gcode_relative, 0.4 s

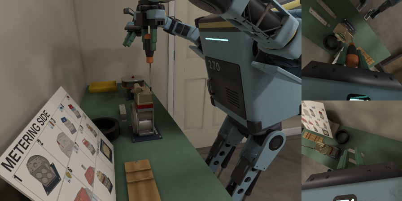R 466 -282 1213, 54 35 -76, 54 -84 0, 20. L 412 24 1217, 0 -1 -100, -53 85 -1, 29. Base. Camera 556 735 1276, -19 -92 -35, -98 21 -3

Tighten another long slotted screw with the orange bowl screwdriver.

T2 G91 G1 X-0.2 Y0.1 Z0.5 A-0.3 B0.5 C50.9 S11.1
